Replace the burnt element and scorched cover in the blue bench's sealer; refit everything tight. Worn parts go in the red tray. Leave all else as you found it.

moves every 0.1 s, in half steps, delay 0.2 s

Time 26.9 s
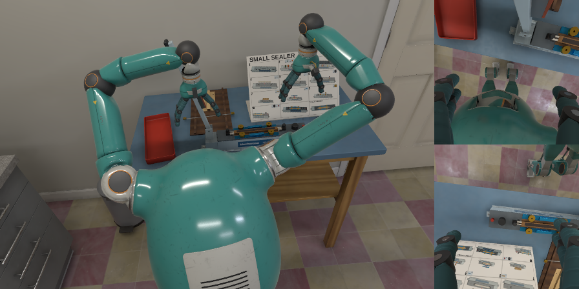C541 R564640469501600500402501479126t500425646i512574647m488574647e593610406 L470646452500600500598500521126t500575645i512426647m488426647e397606447

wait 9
Rt500501500i500499500m500499500 L496500498
Rt500509500i500491500m500491500 L475504486
Rt500512500i500488500m500488500 L448510471
Rt500511499i500489499m500489499 L421514459
Rt500508499i500490499m500490499 L404516450
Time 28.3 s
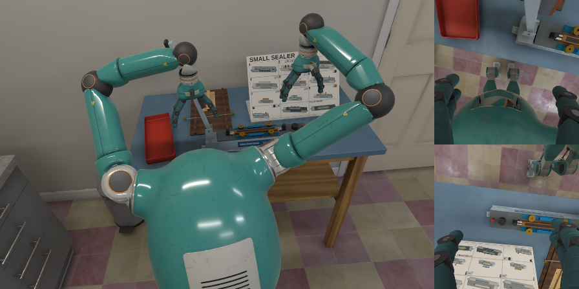C541 R564640469501600500402501480119t500431646i512568647m488568647e593610406 L466647450500600500598500521126t500575645i512426647m488426647e395606447

Rt500506500i500489500m500489500 L398518447e400518451
Rt500506500i500488500m500488500 L396518445e400520439
Rt500506500i500488499m500488499 L396518445e403526430
Rt500507500i500488495m500488495 L396518447e404532420
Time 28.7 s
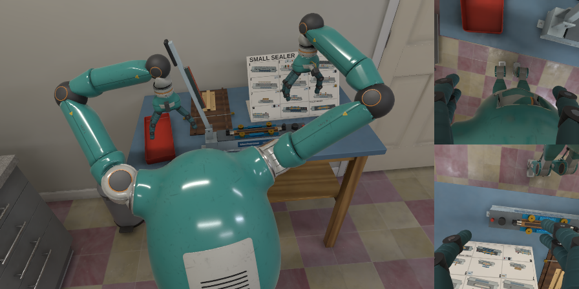C541 R564640469501600500402501479097t500441645i512556646m488556646e593610406 L448650441501600500598499521126t500575645i512426647m488426647e375610440

Rt500508500i500487489m500487489 L398518447e410538408
Rt500509500i500487486m500487486 L398516447e417542393
Rt500509496i500489489m500489489 L396516445e423548375
Rt500509492i500490494m500490494 L396518445e434552356
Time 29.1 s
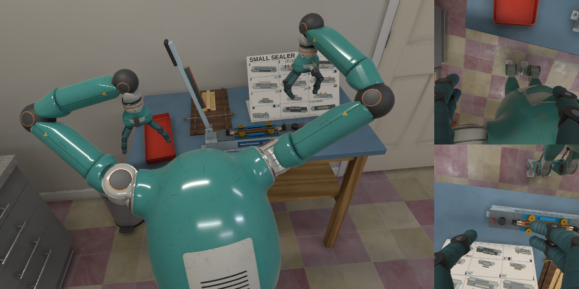C541 R564640469501600500402501479069t500450646i512536639m488536639e593610406 L423655428501600500598499521126t500575645i512426647m488426647e354616422

Rt500509488i500491498m500491498 L398518445
Rt500512488i500488500m500488500 L398516447
Rt500510492i500490500m500490500 L398518447e500558324
Rt500508496i500495500m500495500 L398518445e523558330
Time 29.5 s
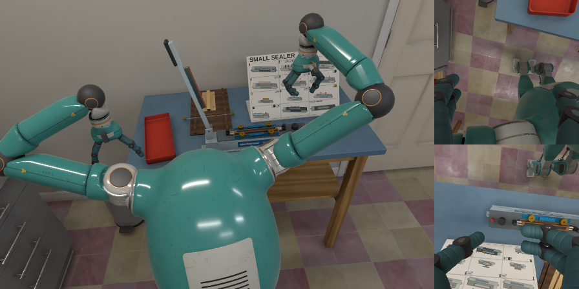C541 R564640469501600500402501479043t500463636i512524631m488524631e593610406 L401658416501600500598499521126t500575645i512426647m488426647e339628391

Rt500506499i500496500m500496500 L398518447e547548336
Rt500505500i500498500m500498500 L402516450e568528349
Rt500508500 L421512457e567512389
L444508472e546506435
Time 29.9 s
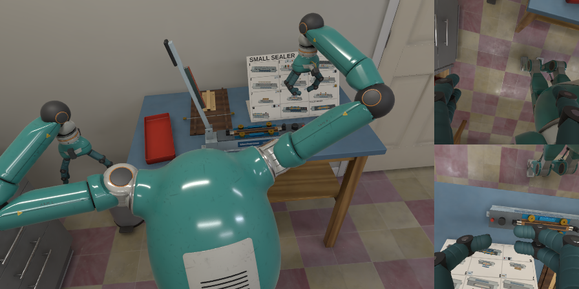C541 R564640469501600500402501479025t500474630i512516631m488516631e593610406 L378662405501600500598499521126t500575645i512426647m488426647e343640353

Rt500506500 L469504490e520502473
Rt500502500
Rt500504497i500496498m500496498 L498500502
Rt500503500i500499500m500499500
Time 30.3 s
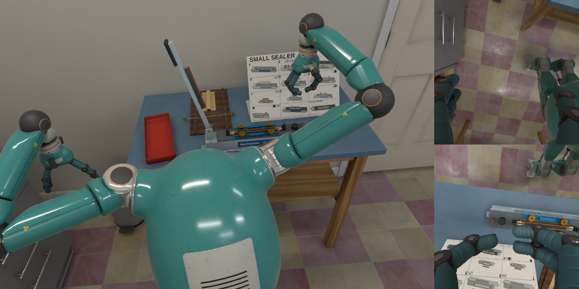C541 R564640469501600500402501480017t500481630i512515631m488515631e593610406 L368664400500600500598500521126t500575645i512426647m488426647e354642336

Rt500505498i500497499m500497499
Rt500501501i500502501m500502501 L500500500
B500499498
B501494494
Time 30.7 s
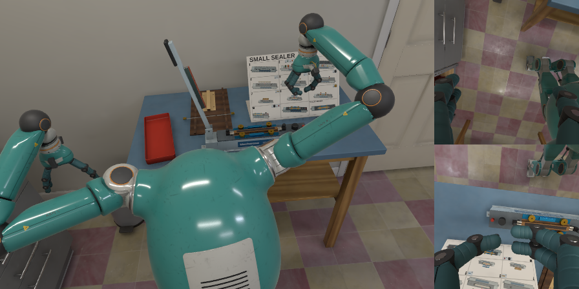C541 R564640469501600500402501479010t500485628i512513630m488513630e593610406 L368664400500600500598500521126t500575645i512426647m488426647e353642336

B502488487
Rt500499500 B503481480
B503476474
B504471470
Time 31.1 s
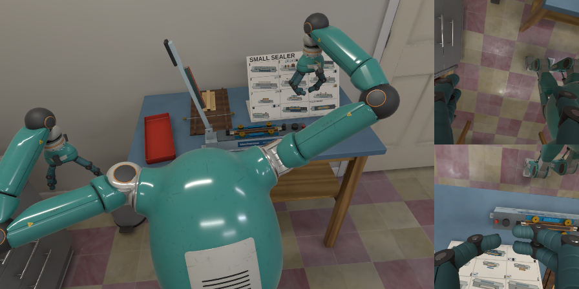C541 R569640468501600500402501482013t500485629i512515631m488515631e596610405 L372664404500600500598500518126t500575645i512426647m488426647e355642339

B504468466
B504466463
B504465462
B505465463
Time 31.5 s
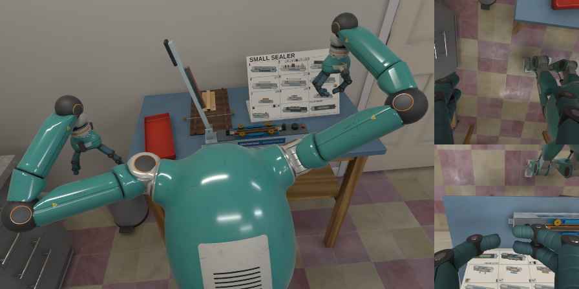C541 R590640463501600500400501492014t500484629i512515631m488515631e609610398 L387664418500600500600500509126t500575645i512426647m488426647e364642354

B505467464
B504470467
B503473471
B503478476
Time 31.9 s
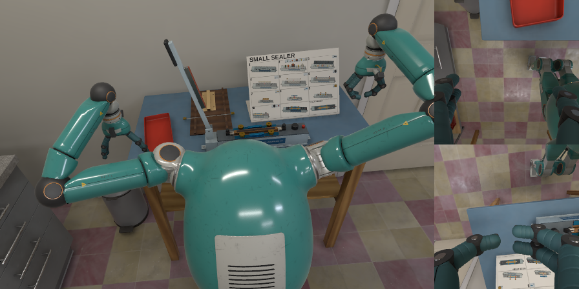C541 R614640454501600500400501503014t500484629i512515631m488515631e625610387 L407664433500600500600500497126t500575645i512426647m488426647e376642372

B502484482
B502490489
hold
hold
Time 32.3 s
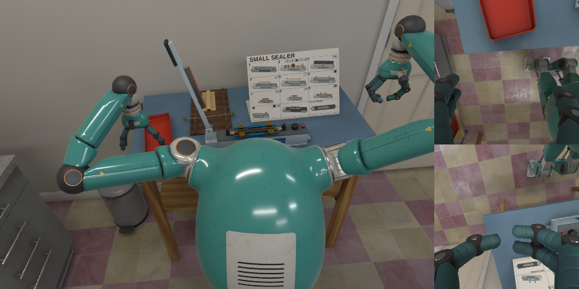C541 R627640448500600500400500509014t500484629i512515631m488515631e635610379 L420664440500600500600500491126t500575645i512426647m488426647e386642383

hold
hold
hold
hold
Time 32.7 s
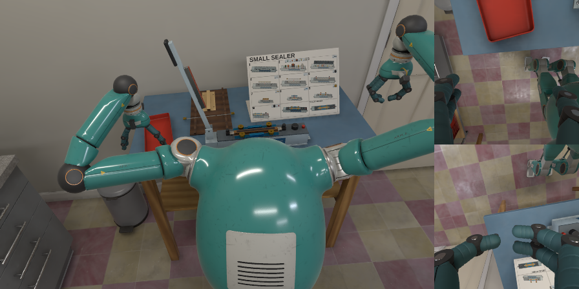C541 R627640447501600500400501510014t500484629i512515631m488515631e636610379 L420664440500600500600500491126t500575645i512426647m488426647e387642384

hold
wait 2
R496502504500498502500
R491506509502494506500
R483512515505490512500e506506504
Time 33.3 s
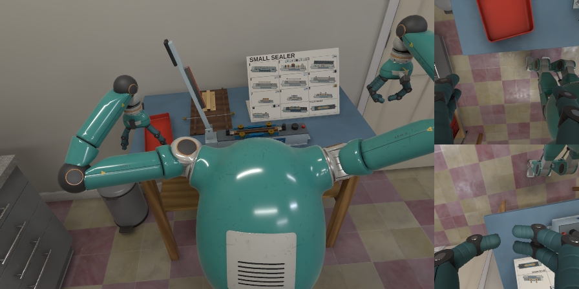C541 R627640447501600500400501510014t500484629i512515631m488515631e636610379 L420664440500600500600500491126t500575645i512426647m488426647e387642384

R475514522509488515500e508508503
R468516526511484519500e513512507
R460518533512482523500e515514511
R450518537514478527500e517516513
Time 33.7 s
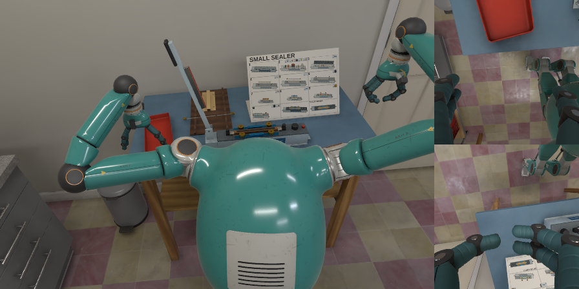C541 R624642451493600503400493503014t500484629i512515631m488515631e638611380 L420664440500600500600500491126t500575645i512426647m488426647e387642384

R443516540516476533500e519520515
R433512543521476537500e521522517
R425508543523478541500e521524519
R417500544523476545500e524526522
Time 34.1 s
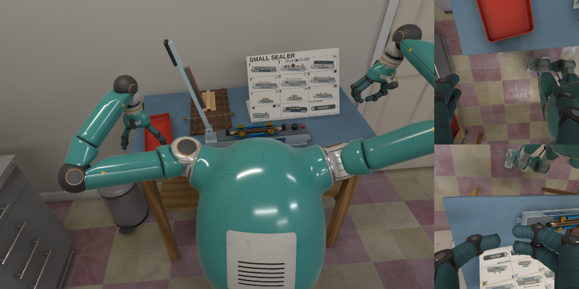C541 R612646459472595510405474485014t500484629i512515631m488515631e641615383 L420664440500600500600500491126t500575645i512426647m488426647e387642384

R413492544525478548500e524530526
R411484544525482550500e522530529
R409474544526486554500e520530533
R411466546526490556500e521530537
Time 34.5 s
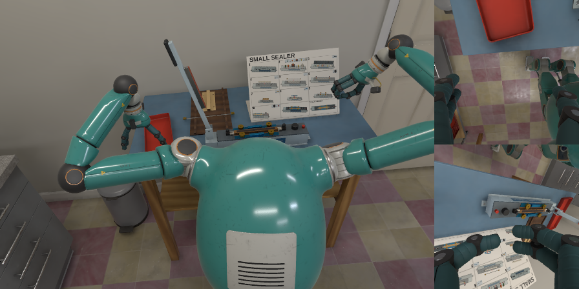C541 R596646467445582517419453466014t500484629i512515631m488515631e646621388 L420664440500600500600500490126t500575645i512426647m488426647e387642384

R417460546524494557500
R423456547520500555500
R431456551516506553500
R438460554511512551500
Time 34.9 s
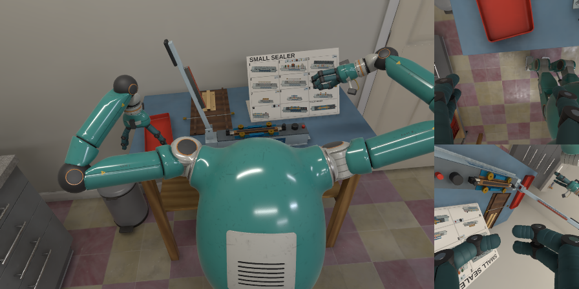C541 R574638478414545523450432447014t500484629i512515631m488515631e651627396 L420664440500600500600500490126t500575645i512426647m488426647e387642384

R448470558505518548500
R454482559499522540500
R460494565494526532500
R467506568492530525500e498524558
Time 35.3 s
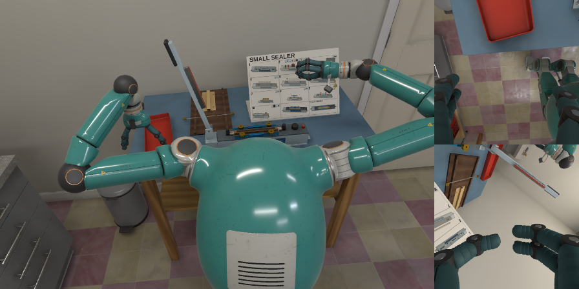C541 R560629490406508533473422443014t500484629i512515631m488515631e654634407 L420664440500600500600500490126t500575645i512426647m488426647e387642384

R473516572493534515500e494516557
R479524572492536503500
R485534571491536491500e486508557
R489540569491536481500e482506559
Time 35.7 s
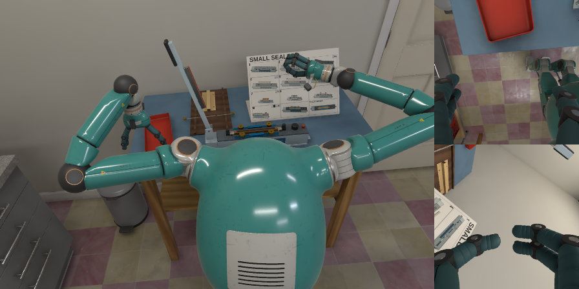C541 R552629505415493552477415452014t500484629i512515631m488515631e653639420 L420664440500600500600500490126t500575645i512426647m488426647e387642384

R490554559488530469500e480506557
R491560547483524461500e476500556
R494566532481518453500e473494552
R495568518478510447500e471488548
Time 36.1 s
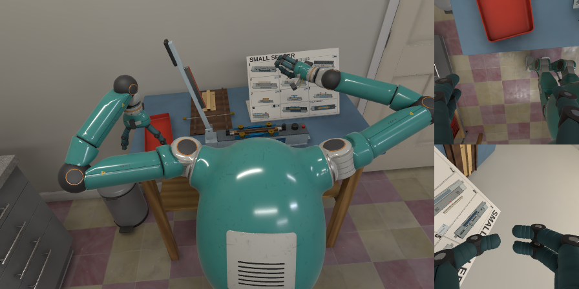C541 R549639520430508571456417466014t500484629i512515631m488515631e650641433 L420664440500600500600500491126t500575645i512426647m488426647e387642384

R496568504474500444500e471482544
R495564486472492444500
R496558470472484444500
R499554458470476444500
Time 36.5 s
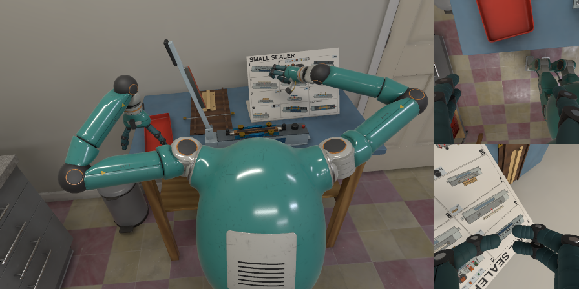C541 R549652524444539573429433481014t500484629i512515631m488515631e644639443 L420664440500600500600500490126t500575645i512426647m488426647e387642384

R498542448470470448500
R500534440471466452500e468472526
R502524436471464456500e467468522
R504516434471462460500e469472520
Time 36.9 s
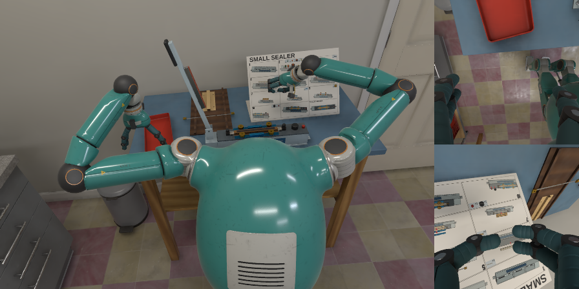C541 R549666515461576551408467479014t500484629i512515631m488515631e637634451 L420664440500600500600500490126t500575645i512426647m488426647e387642384

R506508437472462466500e471476518
R506502439474464472500e475478514
R508496443476466476500e477480512
R509494451479468479500e479482509
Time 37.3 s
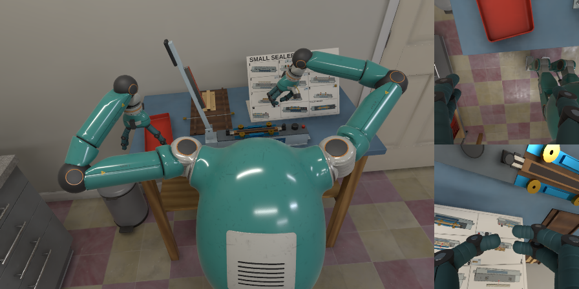C541 R550671501476594524410488458014t500484629i512515631m488515631e631628455 L420664440500600500600500491126t500575645i512426647m488426647e387642384

R507492459481472483500e480482507
R506490466483476487500e482486507
R506492472487480489500e486490507
R505494480491486493500e490490503
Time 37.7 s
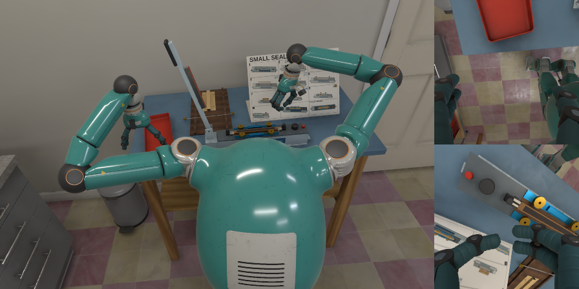C541 R552670489489599504421493439014t500484629i512515631m488515631e627624457 L420664440500600500600500490126t500575645i512426647m488426647e387642384

R503496488494492496500e494496502
Re496500502
hold
hold
